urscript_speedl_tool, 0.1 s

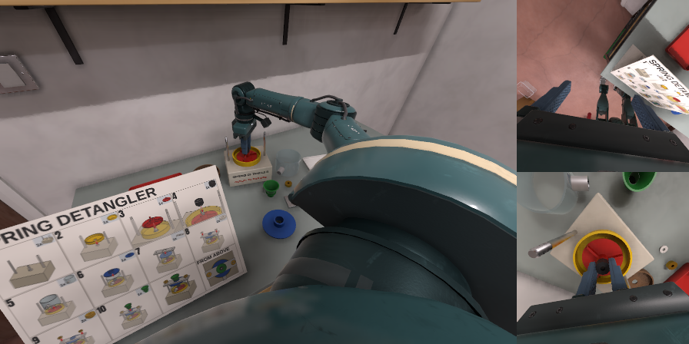R -46 430 622, -1 100 0, -32 0 -95, 22. L -482 160 9, 0 100 0, 63 0 78, 110. Base. Head -51 41. Camera 550, 0 66 75, 100 0 0

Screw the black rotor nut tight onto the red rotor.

speedl(in_tool([0.000, 0.000, 0.000, -0.01, 0.01, -0.38]), a=5) # right
rq_move(180) # right
speedl(in_tool([0.000, 0.000, 0.000, 0.00, 0.00, 0.00]), a=5) # left
rq_move(0) # left
set_base([0.000, 0.000, 0.00])
set_head([0.00, 0.00])
